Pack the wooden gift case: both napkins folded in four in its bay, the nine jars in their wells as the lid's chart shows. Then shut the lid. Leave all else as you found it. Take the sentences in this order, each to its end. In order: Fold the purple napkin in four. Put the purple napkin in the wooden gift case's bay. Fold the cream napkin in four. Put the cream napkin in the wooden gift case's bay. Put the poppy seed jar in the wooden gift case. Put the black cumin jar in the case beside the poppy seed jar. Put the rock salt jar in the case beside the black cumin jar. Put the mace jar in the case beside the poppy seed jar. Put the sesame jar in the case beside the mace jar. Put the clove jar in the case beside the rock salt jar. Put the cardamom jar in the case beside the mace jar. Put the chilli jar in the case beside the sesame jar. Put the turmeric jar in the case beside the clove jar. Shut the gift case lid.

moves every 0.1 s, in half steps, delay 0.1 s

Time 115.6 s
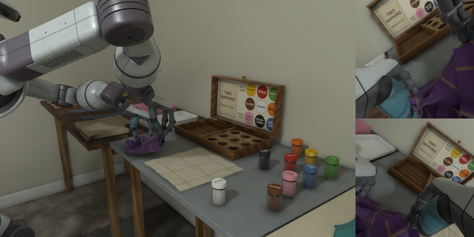C516 R478600551501600501580499560000t520554651i531564653m506566653e468492433 L453620586501600500414501449023t522461652i530419654m506416654e344581650

Lm500505499
Lt501492498i500506499m500505500
Lm500503500
Lt500496500i500504500m500503500
Lt500496499i500504499m500503499
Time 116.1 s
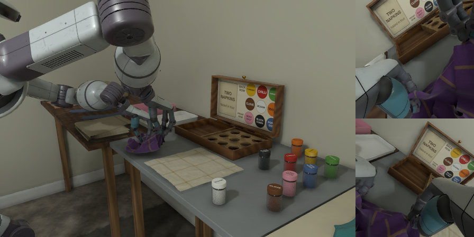C516 R478600551501600501580499560000t520554651i531564653m506566653e468492433 L453621586501600500414501449002t523448649i530428652m506423653e344581650

Lt500495499i500505499m500504500
Lt500494498i500506498
Lt500493498i500507498m500503500
Lt501489496i499510497m500504499
Lt501487495i499511496m500504498
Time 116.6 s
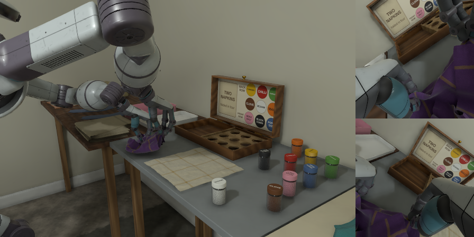C516 R478600551501600501580499560000t520554651i531564653m506566653e468492433 L453620586501600500414501449000t523447649i530429653m506427653e344581650

L500502500t502483493i499514495m500505498
Lt502482492i500515494m500505498
L500500500
Lt502482492i500516494
L500500500
Lt502482493m500504499
hold
Lt502481492m500505498
Li499518493
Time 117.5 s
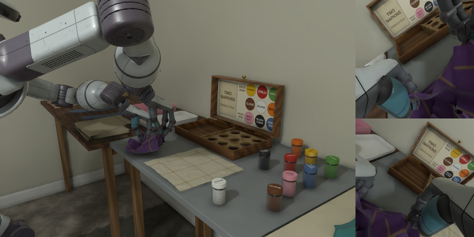C516 R478600551501600501580499560000t520554651i531564653m506566653e468492433 L453620586500600500414501449000t523445650i531428654m506430652e344581650

Lt502481492
hold
Li498518493m501505498
hold
L498496501e501492504
L498490501t502480491m500505498e502488506
R497498500 L500484503
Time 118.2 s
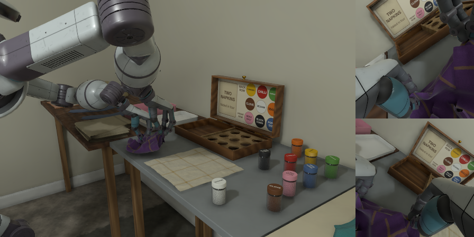C516 R478600551501600501580499560000t520554651i531564653m506566653e468492433 L453620586500600500414500449000t522445650i530428654m506431652e344580650

R497496500498500501500 L498478504
R497494500 L495474504i499519493
R498492501500498500500 L495472504
R497490500 L494468505t503480491
R496488498 L495464507500502500500m500505498
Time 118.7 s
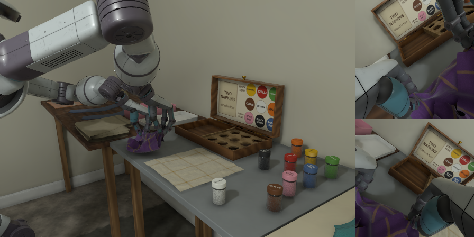C516 R478598552500600500580500560000t520554651i531564653m506566653e468491433 L452613587500600500414501449000t522446650i529429654m506432652e345577652

R496486498 L493458508t503479491e499476511
R496484498 L492456506e502472512
R496482498500498500500 L491454508
R496480498 L492456506i501520492m501505498
R496480498 L494456505498502501500
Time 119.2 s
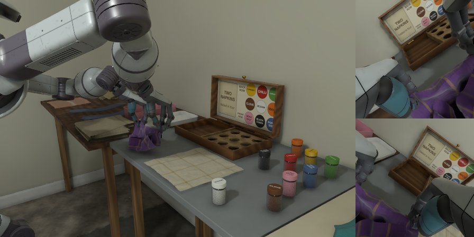C516 R477594551500600500579499561000t520554651i531564653m506566653e466489431 L450602589501600500414501449000t522445650i529428654m505432652e344572654

R495478497 L493458503
R495476497498500501500 L494458502
R495474497 L496458501500500503500t502479490e509474505
R493472498498500501500 L494458499i497519492e511472504
R493468498498500501500 L494456499e508476504
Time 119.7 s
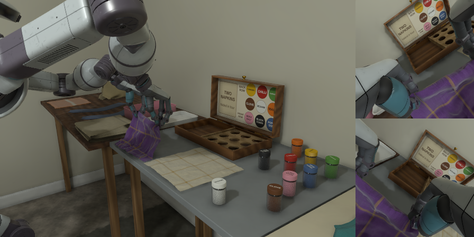C516 R475587550500600500579500561000t520554651i531564653m506566653e464485429 L448590590499600499413499450000t523445650i531429654m506432652e346565656

R492466496 L493456498498500501500e510478502
R492464496498500504500 L492458496m500505498e510476502
R492462493 L491458495500500503500
R493458495 L492456496500500503500
R491462495498500501500 L492460496498500504500
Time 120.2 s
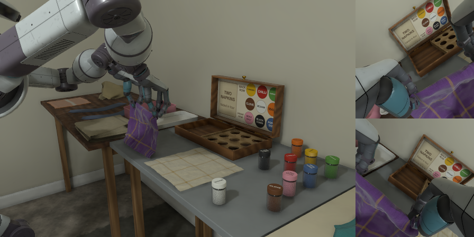C516 R473578549498600499579503561000t520554651i531564653m506566653e460480425 L446579589498600499413497450000t522445650i529429654m506432652e348559657

R489462496 L491460495
R489464496497500503500 L491460495e506460508
R491464495 L491464495498500501500e502444512
R492466493 L491466495500500503500e502448509
R491470495498500501500 L491468495e499454508
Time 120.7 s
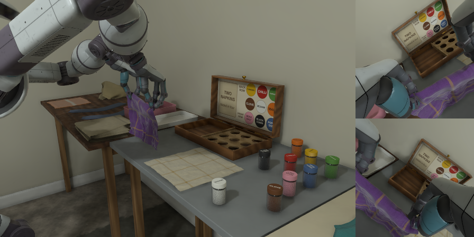C516 R470568547497600497579504561000t520554651i531564653m506566653e457476422 L443569588496600498413496450000t522445650i529429654m506432652e350549658

R491474495 L491474495498500501500e496454508
R489476493498500501500 L491476495497500503500e496458508
R489476493500500503500 L489476496e500470503
R489478493498500504500 L489476493500500503500e501480504
R489478493 L489478493e501478502
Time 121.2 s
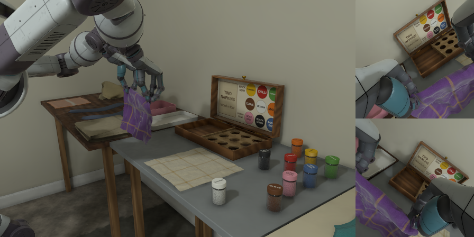C516 R467562546495600496579506561000t520554651i531564653m506566653e454474419 L440562586495600497414494450000t522445650i529429654m506432652e349540660

R489482493 L488480492500500503500e498472504
R489480493498500501500 L488480492e497464503
R488484492 L488484492497500503500e492468506
R487484493 L488484492e493464503
R485488491498500501500 L487488493e494468502
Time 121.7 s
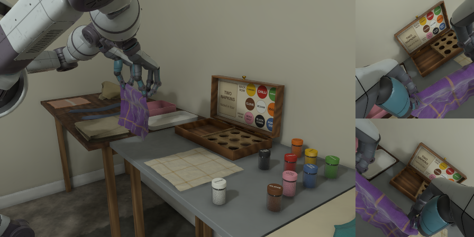C516 R464557544494600495579508561000t520554651i531564653m506566653e452472417 L437558584493600495414491450000t522445650i529429654m506432652e348531660

R491488495 L491488495e496476501
hold
hold
hold
hold
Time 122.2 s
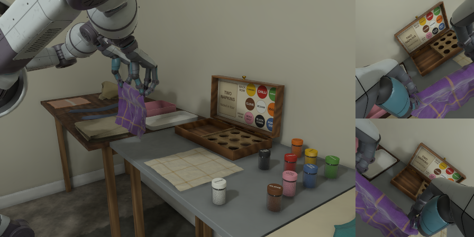C516 R463556543494600495579508561000t520554651i531564653m506566653e452472416 L436556583493600495414492450000t522445650i529429654m506432652e348528661

hold
hold
hold
hold
hold
hold
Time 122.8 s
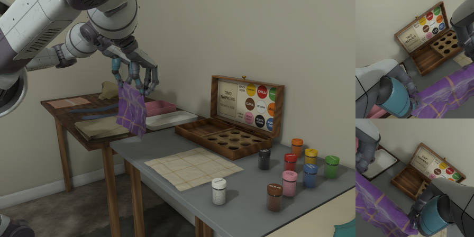C516 R463556543493600495579508561000t520554651i531564653m506566653e452472417 L436556583493600495414491450000t522445650i529429654m506432652e348529661

hold
hold
hold
hold
hold
R492508496 L492508496
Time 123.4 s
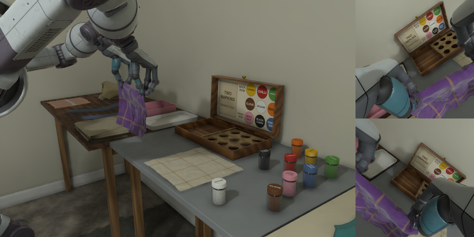C516 R463556543493600495579508561000t520554651i531564653m506566653e452472417 L436556583493600495414491450000t522445650i529429654m506432652e348529661

R484514493 L484514493
R481518492 L482518491
R484518493 L484518493
R487520493 L485520494
R488520494 L488520494
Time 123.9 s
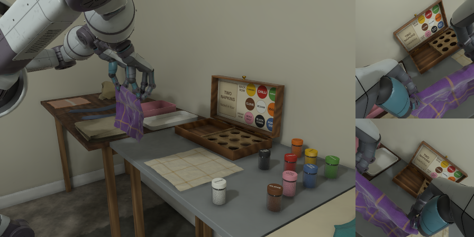C516 R459560541494600495579508561000t520554651i531564653m506566653e452473416 L432561582493600495414492450000t522445650i529429654m506432652e346531661

R490518498e506512501 L491520495
R493518498 L493520498
R496520498 L496520498
R497520500 L499518498
R500520500 L500520500
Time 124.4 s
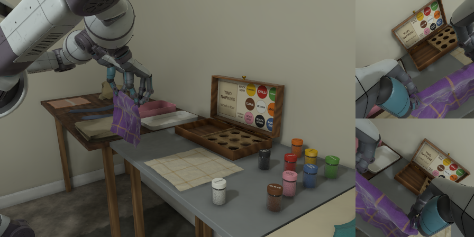C516 R457565540494600495579508561000t520554651i531564653m506566653e453475416 L430565581493600495414492450000t522445650i529429654m506432652e345534662

R501520502 L501520502e496504501
R504522502 L505522503
R505522503 L507522505
R509522505 L508524507
R511522507 L509520508500500500500
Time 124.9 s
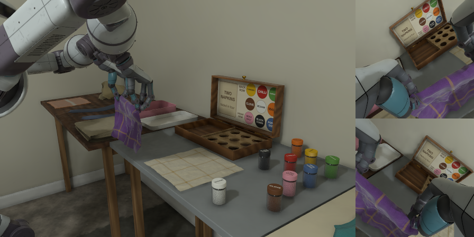C516 R458570541493600495579508561000t520554651i531564653m506566653e455476418 L431571581493600495414491450000t522445650i529429654m506432652e345536662

R512524508 L512522508
R513524510 L513524510
R517524512 L517526512
R520526512 L519526513
R523528515 L523528515
